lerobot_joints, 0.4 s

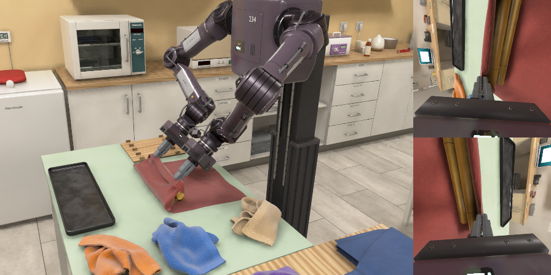R joints 38 44 -110 113 57 -62 -38, 411 -120 881, 74 0 -67, 67 0 74, 2. L joints 69 28 -134 113 18 -78 21, 410 70 882, 74 -1 -67, -67 0 -74, 2. Torso joints 841. Base. Camera 855 1122 1482, -43 -82 -38, -89 45 2
{"right_j1.pos": 38.0, "right_j2.pos": 44.1, "right_j3.pos": -109.8, "right_j4.pos": 113.4, "right_j5.pos": 56.7, "right_j6.pos": -61.9, "right_j7.pos": -38.0, "right_grip.pos": 2, "left_j1.pos": 68.9, "left_j2.pos": 28.3, "left_j3.pos": -134.4, "left_j4.pos": 113.3, "left_j5.pos": 17.6, "left_j6.pos": -78.0, "left_j7.pos": 21.0, "left_grip.pos": 2, "t1.pos": 841.2, "forward.pos": 0.0, "left.pos": 0.0, "turn_left.pos": 0.0}

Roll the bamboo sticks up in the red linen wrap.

{"right_j1.pos": 36.5, "right_j2.pos": 38.6, "right_j3.pos": -116.8, "right_j4.pos": 107.6, "right_j5.pos": 74.2, "right_j6.pos": -56.4, "right_j7.pos": -46.2, "right_grip.pos": 3, "left_j1.pos": 74.3, "left_j2.pos": 16.6, "left_j3.pos": -144.5, "left_j4.pos": 110.7, "left_j5.pos": 6.2, "left_j6.pos": -84.4, "left_j7.pos": 45.0, "left_grip.pos": 3, "t1.pos": 842.2, "forward.pos": 0.2, "left.pos": 0.0, "turn_left.pos": 0.0}
